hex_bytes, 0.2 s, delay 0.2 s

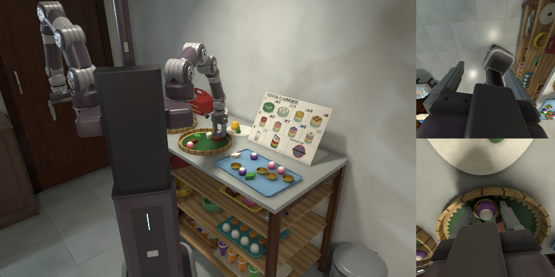R 47 762 1677, -1 100 0, 66 0 -75, 63. L -718 521 1406, 0 100 0, 90 0 44, 94. Base. Camera 790, -1 43 90, 100 3 0

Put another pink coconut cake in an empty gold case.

7C399B6C28038098BA5328037FC802800800800000800800800
